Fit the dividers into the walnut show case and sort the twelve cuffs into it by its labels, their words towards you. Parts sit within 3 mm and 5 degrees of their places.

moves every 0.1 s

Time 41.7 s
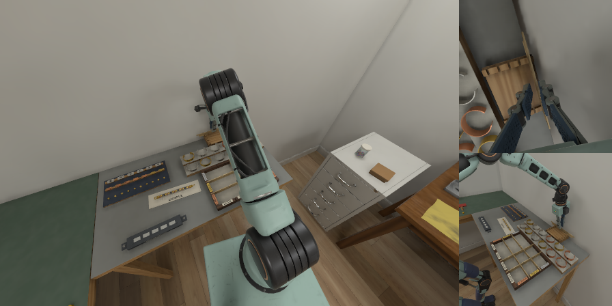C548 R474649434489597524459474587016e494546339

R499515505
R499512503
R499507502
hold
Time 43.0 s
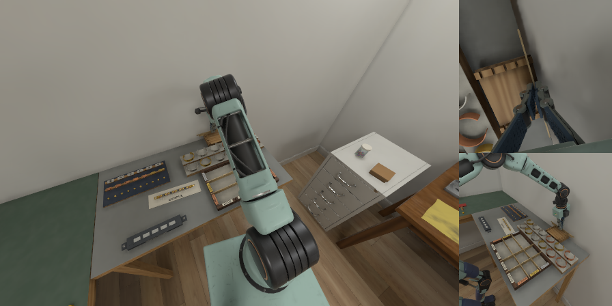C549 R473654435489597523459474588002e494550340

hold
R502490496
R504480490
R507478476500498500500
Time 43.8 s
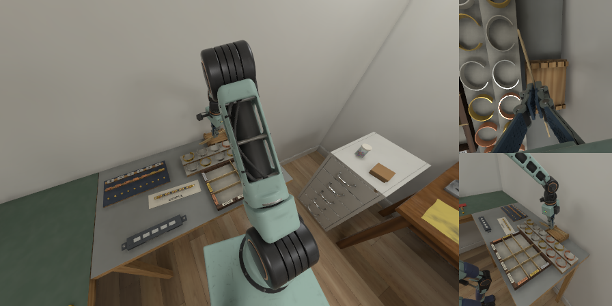C549 R479646412489598519434479572002e498530328

R512500449496468493500
R512500451496468493500
R512501451496468493500
R512501449496468493500
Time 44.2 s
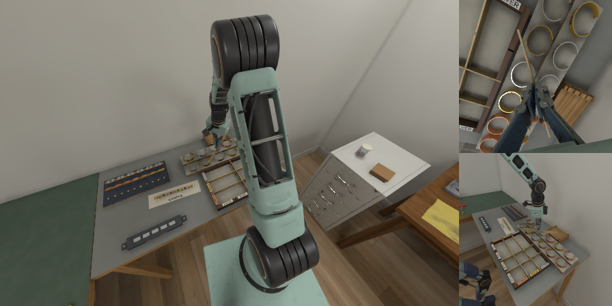C549 R484646389492599511406489533002e504520319

R512500450497469493500
R512500450497468492500
R511500451497468492500
R511501450496468493500
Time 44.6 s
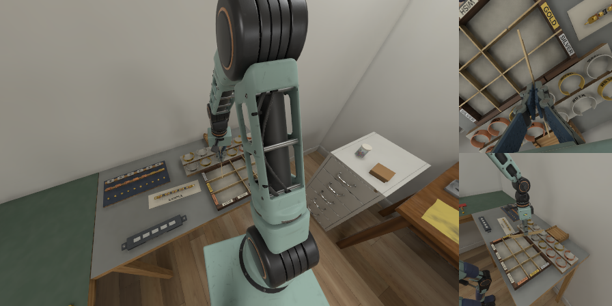C549 R489646367500600506401501486002e507512309

R512502451496470493500
R511506455497478495500
R510511461498487496500
R507514474499494498500
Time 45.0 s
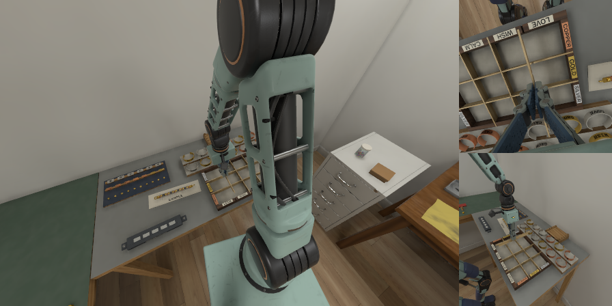C549 R493649351505600504409506459002e508508301

R504514487
R502509495
hold
R500500500
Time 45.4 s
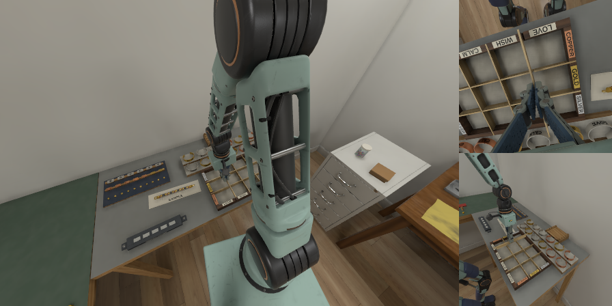C549 R494653347506600503410507457002e508508302

hold
hold
R500504500500500501500
R499508500
R499508500500499501500
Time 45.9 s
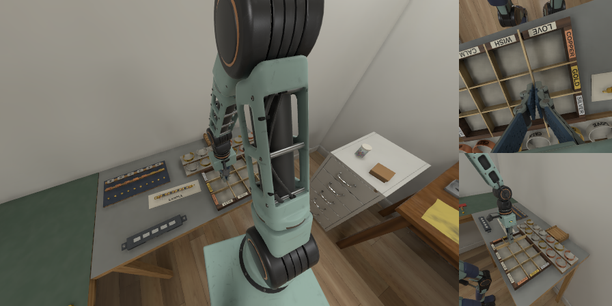C549 R493655347505600503410506457002e507509303

R500507499
R501507499
R500508500
R499506501500502500500
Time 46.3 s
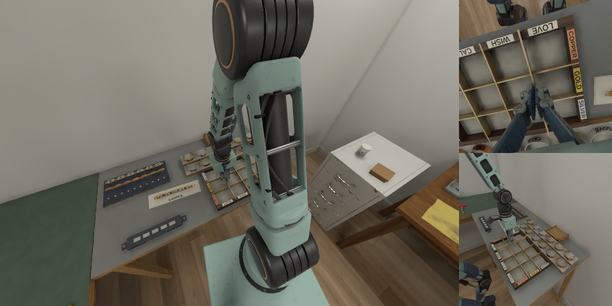C549 R494657347504600503410505457002e507510306

R500504500500503500500
R500503500
hold
R500503500501498500500
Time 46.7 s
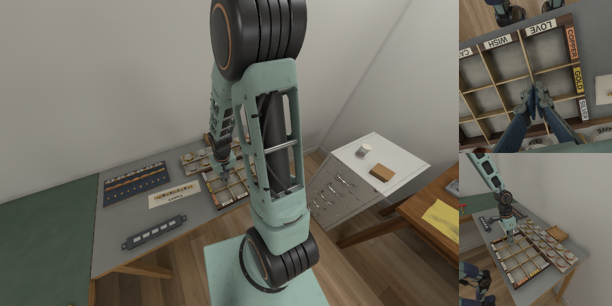C549 R493659347505600503409505459002e506511307

R500501500501495500500
R500502500500495500500
hold
R500501500500502500500
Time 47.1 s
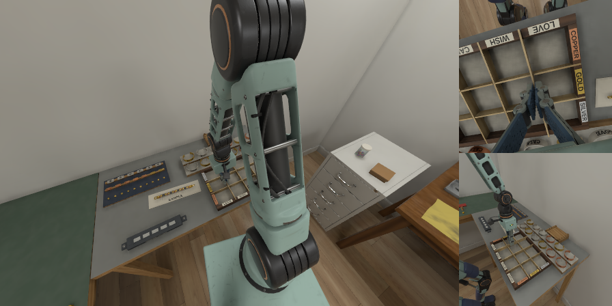C549 R493659347505600503411506455002e506511307

R500501500501505501500
R499501500501505501500
R500500500500503500500
R500500500500498500500
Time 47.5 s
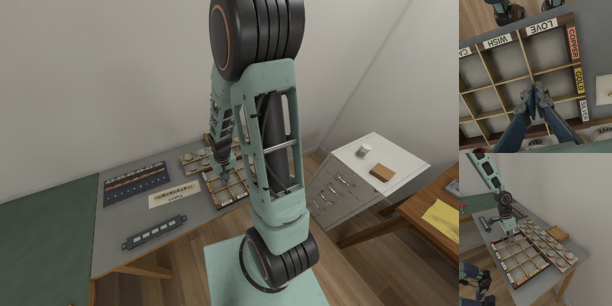C549 R493659347504600503409505459002e505511307

R501501500500495500500
R501502500499496501500
R501502500498499503500
R500503500498500504500
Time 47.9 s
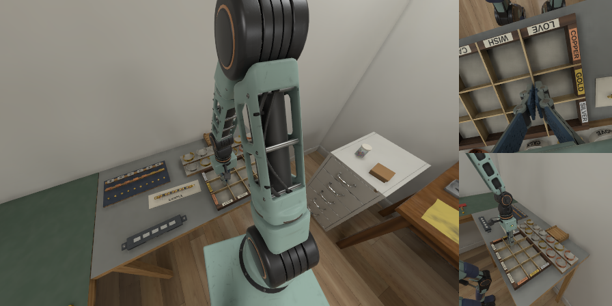C549 R494660347502600502410503456002e508512309

R500505500499501503500
R500503501499501502500
R500501500
R500501500500500500500
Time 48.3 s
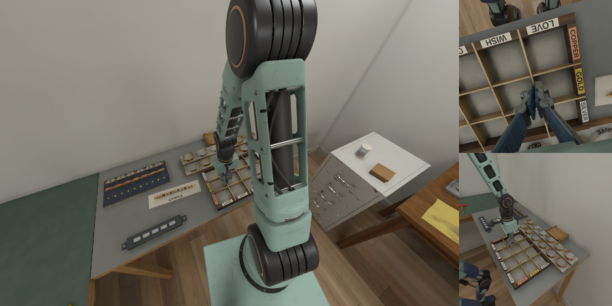C549 R494661347498600501410499457002e511512311

hold
hold
R500501500500500500510
R500501500500500500503
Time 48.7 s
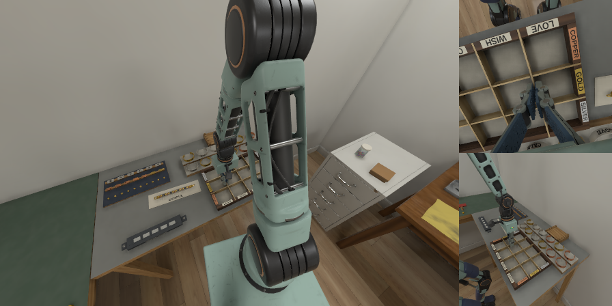C549 R494661347499600501410499457007e510512310

hold
hold
R500498501
R500490501
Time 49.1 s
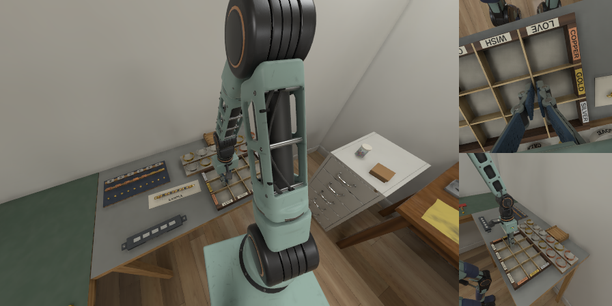C549 R494661347499600501410499457008e510512310

R499481504
R497475514500499500500
R495474526499497500500
R492481537499497499500
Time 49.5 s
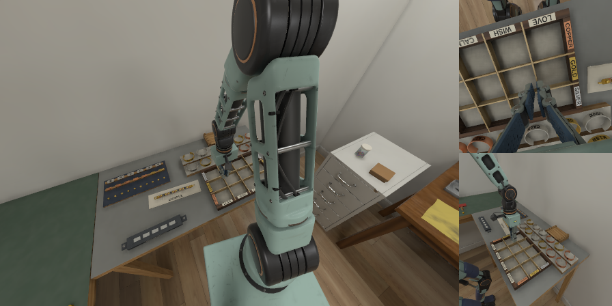C549 R493651353499600501411499455008e513509306

R490490544500497499500
R489497547500496499500
R490499548500496500500
R490501543
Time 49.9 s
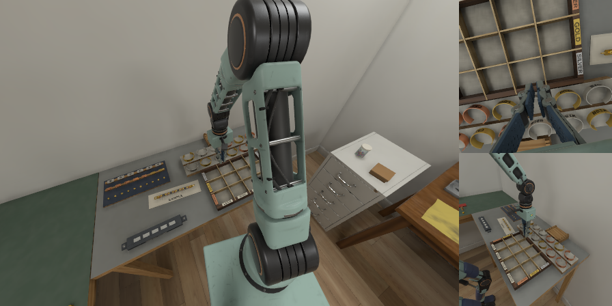C549 R488648373500600500413500450008e511516316

R491502538
R493503528
R496504518
R498503509501500500500
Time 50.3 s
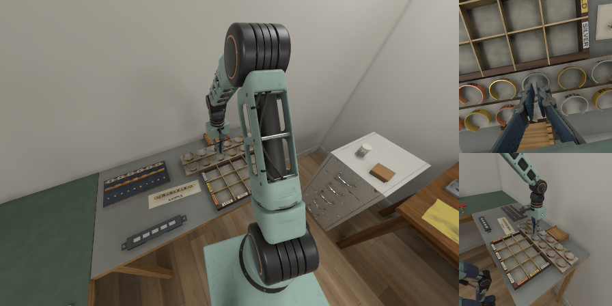C549 R485649386500600499413500450008e509522324

R499501503
hold
hold
R500508499
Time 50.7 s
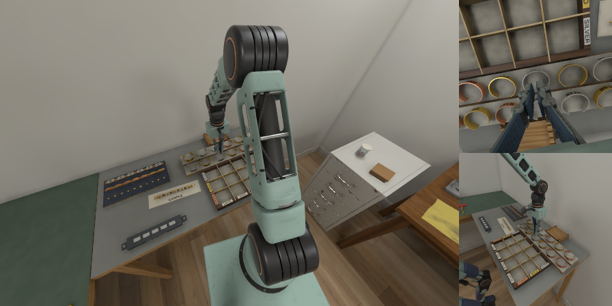C549 R485650387500600500413500450008e509523324

R500515499
R499518499
R499516499
R500512500
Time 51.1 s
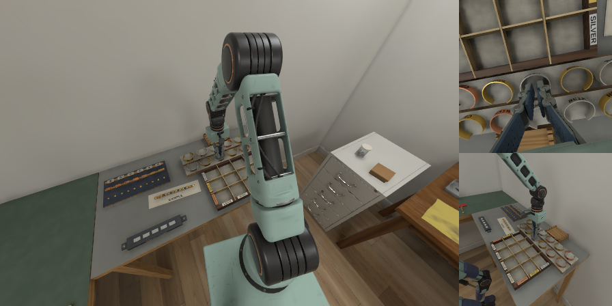C549 R485657386500600500413500450008e508526327

R501508500500500500528
R501505500
hold
hold
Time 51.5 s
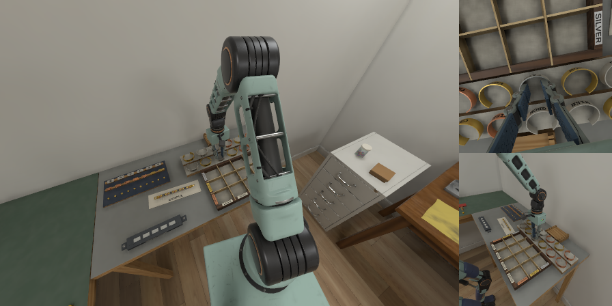C549 R485659386500600500413500450032e508527328

hold
hold
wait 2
R500491500
R503483499
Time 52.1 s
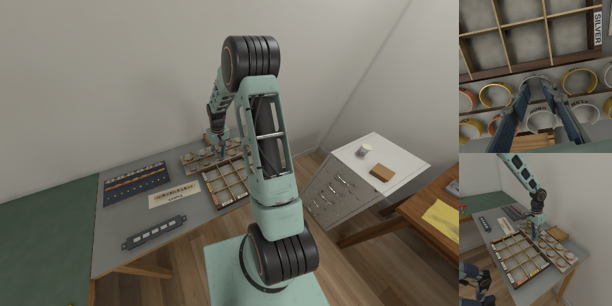C549 R485658386500600500413500450034e508526327

R515482494500501500500
R528486489500503500500
R538493485500504500500
R541499484499504500500
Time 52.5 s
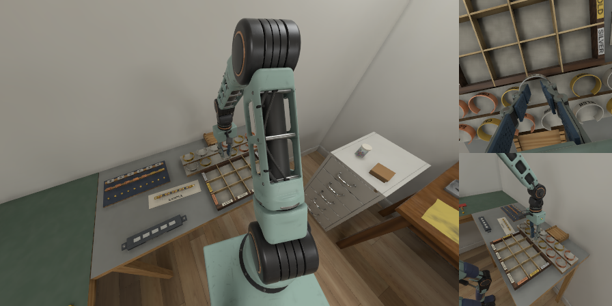C549 R494652383500600500412500453034e514520322

R538504486499504500500
R533506488499503499500
R523507491
R513507495500501500500
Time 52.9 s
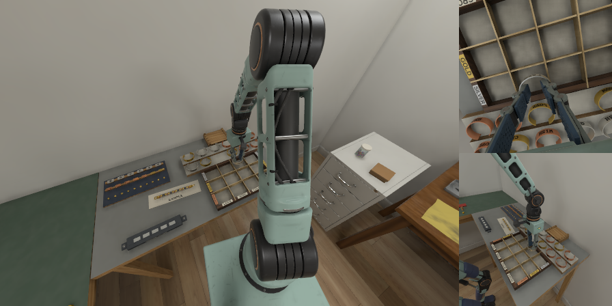C549 R510654377500600500410500457034e520518320

R506505497
R503502499
hold
hold
hold
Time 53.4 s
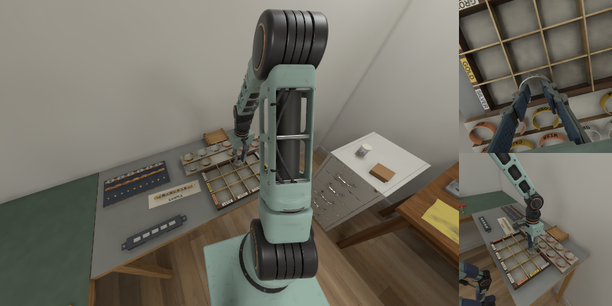C549 R512655376500600500409500458034e521518320

R499507501
R499514501
R500515500
R500512500
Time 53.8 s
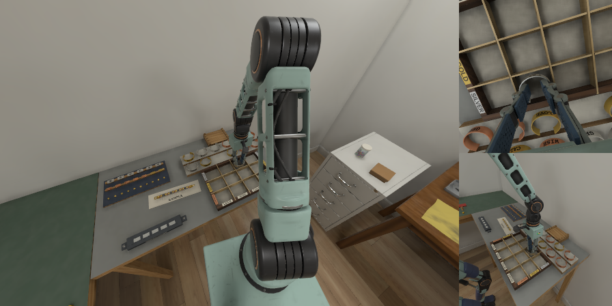C549 R512660376500600499409500458034e520520323

R500510500
R500507500
R500503500
hold
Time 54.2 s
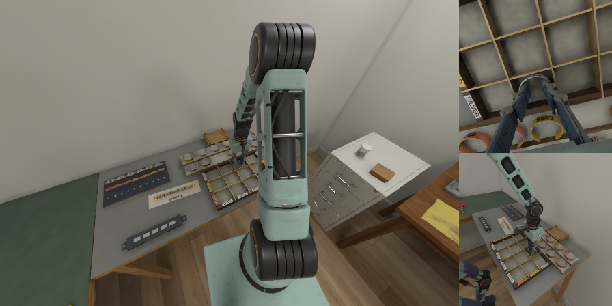C549 R512663376500600500409500458034e520522325

hold
R500500500500500500490
R500500500500500500490
R500500500500500500490
R500500500500500500480
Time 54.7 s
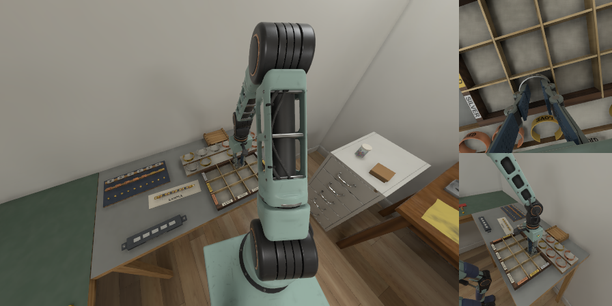C549 R512663376500600500409500458026e520522325

hold
hold
hold
hold
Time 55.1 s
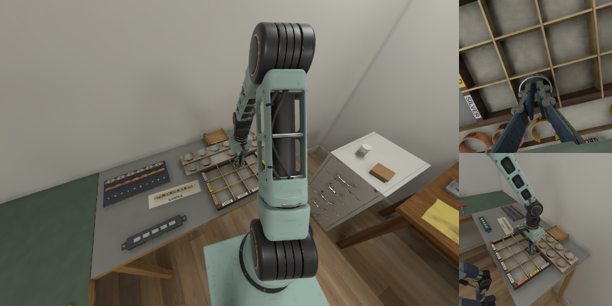C549 R512663376500600500409500458007e520522325

R500494500
R500484501
R497473507500502500500
R492466517500506499500
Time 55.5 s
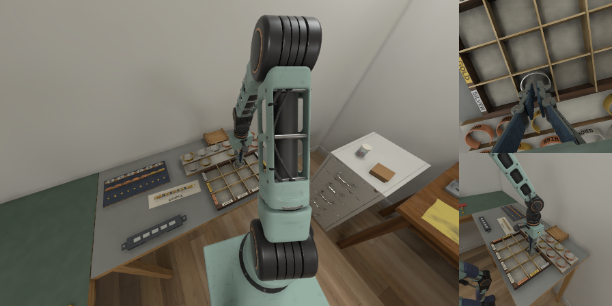C549 R511656377500600500409500459007e520519322

R487471527500508499500
R482485536500506500500
R484499535500503500500
R488505527
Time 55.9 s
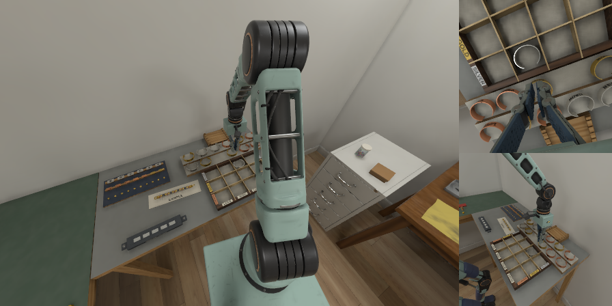C549 R505649391501600499406500467007e516522325

R493504515
R497501506
R499500501
hold
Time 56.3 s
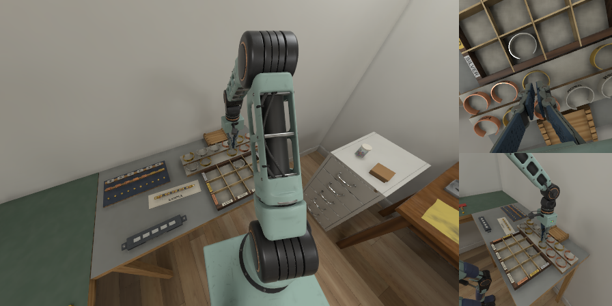C549 R503649395501600500406501467007e515525328

hold
R499508500
R499516499500501501500
R499519499
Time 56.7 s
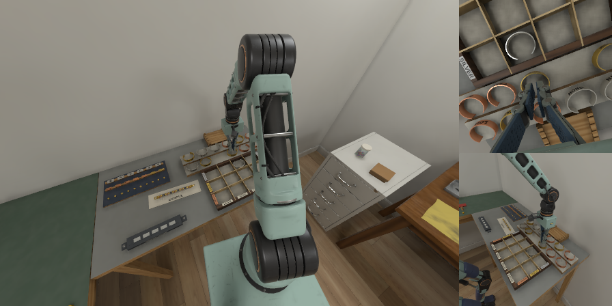C549 R503654395500600500405500468007e515526329

R500516500
R500513500
R500509500501500500529
hold
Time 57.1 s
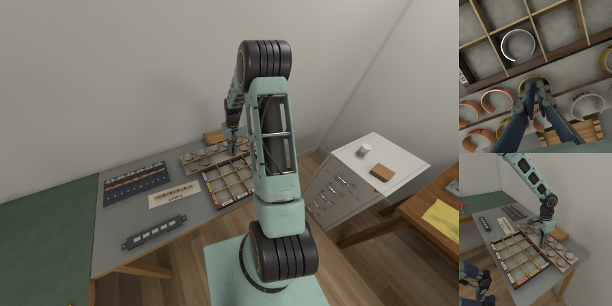C549 R503659395500600500405500468011e515529331

R500501500
hold
hold
hold
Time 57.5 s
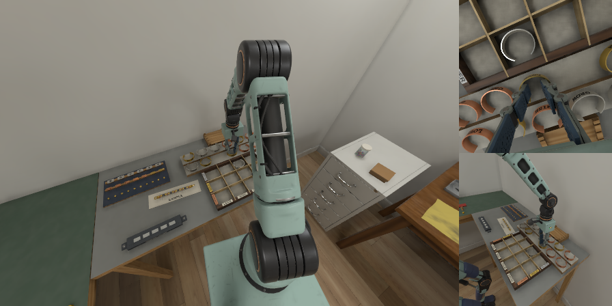C549 R503659395500600501405500468034e515529331

hold
hold
R500490498
R498481494
R493481482500499500500
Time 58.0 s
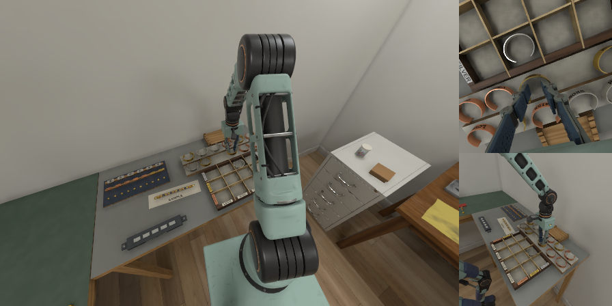C549 R502654393500600501405500467034e515526329

R488487468
R485494458500498500500
R485498455500497500500
R485501454499496500500
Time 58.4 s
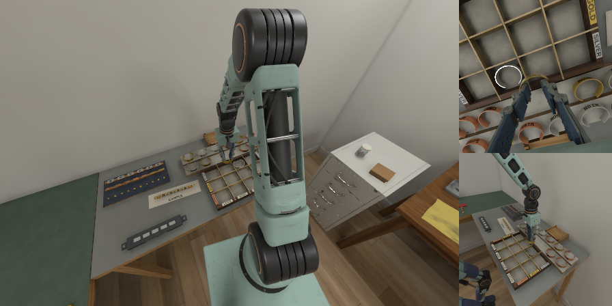C549 R495652375500600501407500464034e513517318

R484501454499496500500
R484501454499497500500
R484502454499497500500
R485503457500497500500
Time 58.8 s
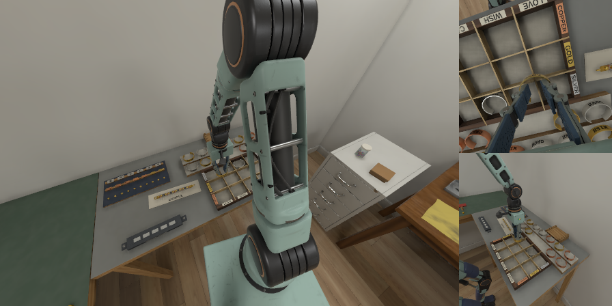C549 R488653354500600501409500459034e510511309

R487505463
R491507474499499500500
R494508485
R497505493
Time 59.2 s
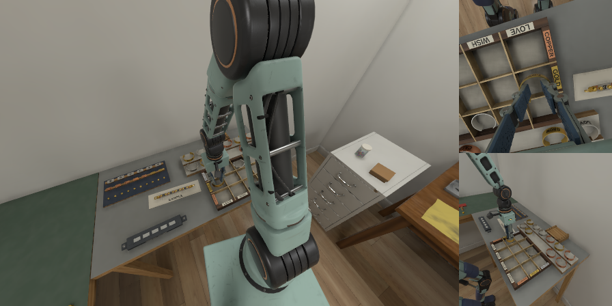C549 R484655344500600501409500458034e506510304

hold
R500500500
hold
hold
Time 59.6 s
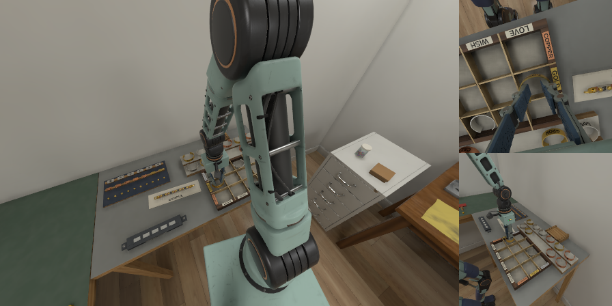C549 R484656344500600501409500458034e506510305

hold
R500507499
R500513499
R500514500
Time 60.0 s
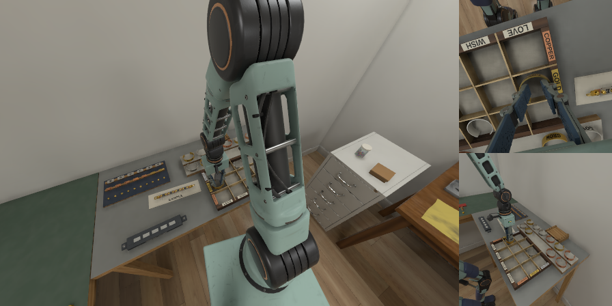C549 R484659344500600501409500458034e505511307

R501512500
R501510500
R500507500
hold
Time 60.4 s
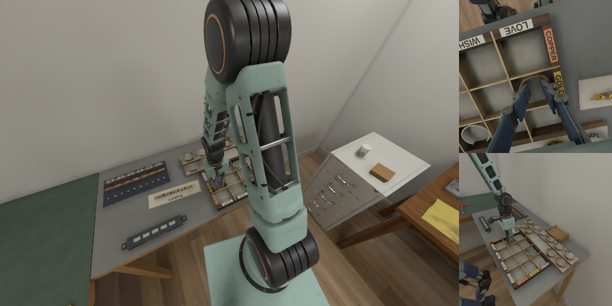C549 R484663344500600501409500458034e504514311

hold
hold
R500500500500501500490
R500500500500501500490
R500500500500500500490
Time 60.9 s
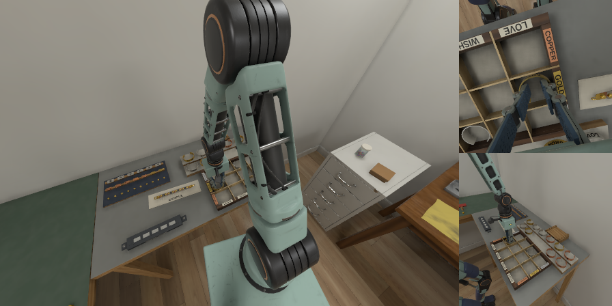C549 R484663344500600501409500459026e503514311

R500500500500500500483
hold
hold
hold
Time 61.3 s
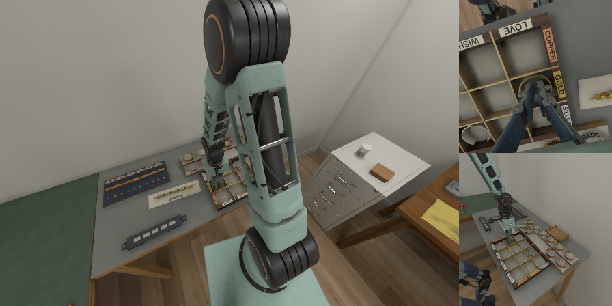C549 R484663344500600501409500459009e503514311

hold
R500495500
R500486500
R497477505
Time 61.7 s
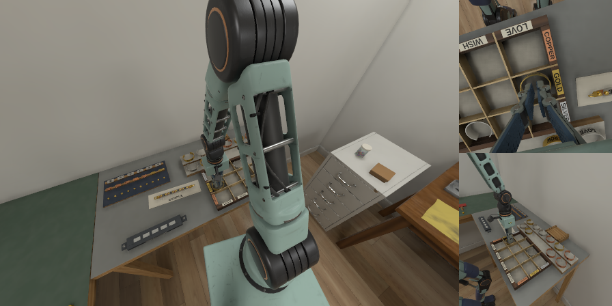C549 R484659344500600501409500459009e505512308

R493470513
R488473524499501500500
R482481535499502499500
R478490541500502499500
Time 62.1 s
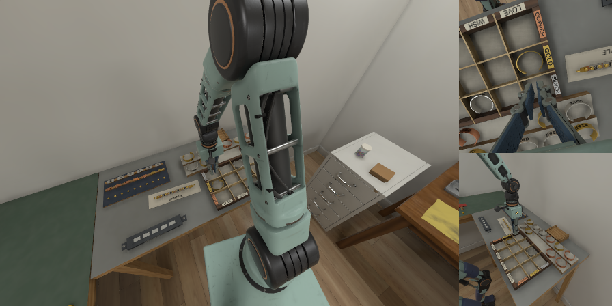C549 R478649357500600500408500460009e506511306

R477497543500502500500
R479500541
R481502537
R484502529
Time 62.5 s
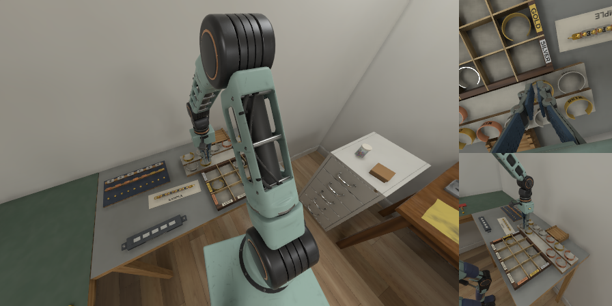C549 R469648374500600499408500462009e501518316

R488503521
R493503512
R497502505
hold
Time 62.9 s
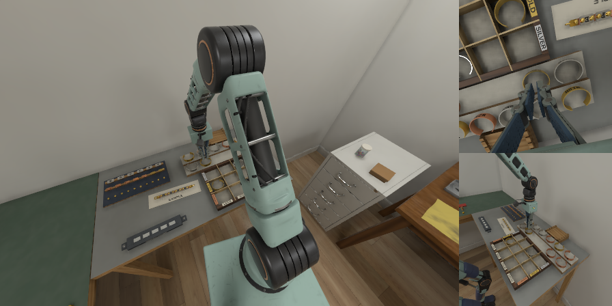C549 R467649378500600500408500462009e499522320

hold
R500508499501501500500
R499516499
R499518499500501500500
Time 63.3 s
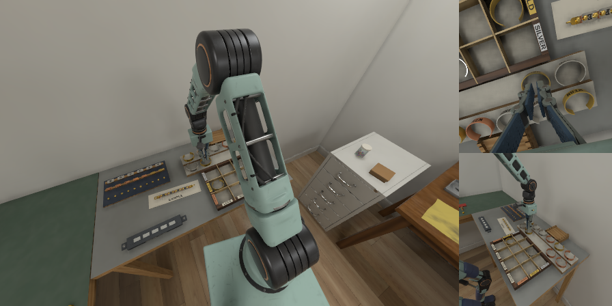C549 R466654378500600500407500463009e498523321

R500516500
R501513499
R500509500500500500527
R500504500
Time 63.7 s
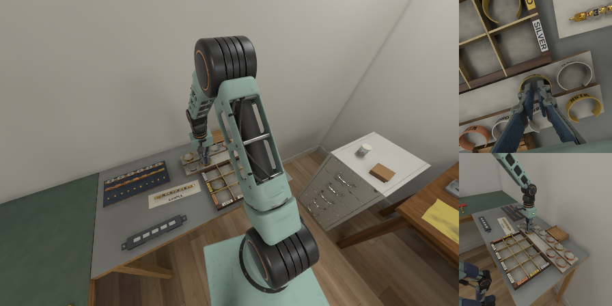C549 R466659378500600500407500463010e497526324

hold
hold
hold
hold
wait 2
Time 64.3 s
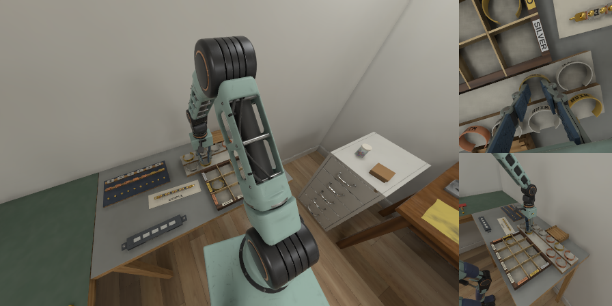C549 R466659378500600500407500463033e496526324

R502490500
R507481499
R523481497
R539487495500499500500
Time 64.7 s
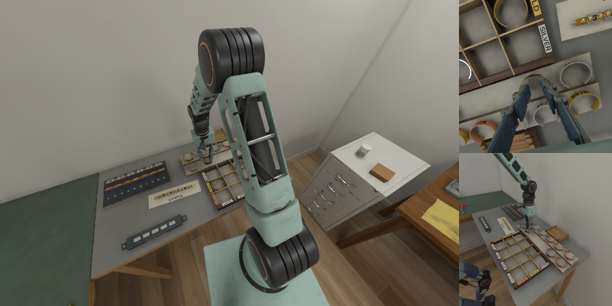C549 R471653377500600500407500463033e500522321

R548494494
R551498494499499500500
R551500494499499500500
R552501494500499500500
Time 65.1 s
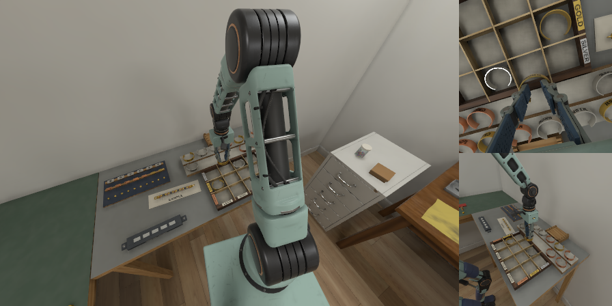C549 R490651375500600500408500462033e512517318

R552501493500499499500
R552501494500498499500
R551501494
R551501494499499500500
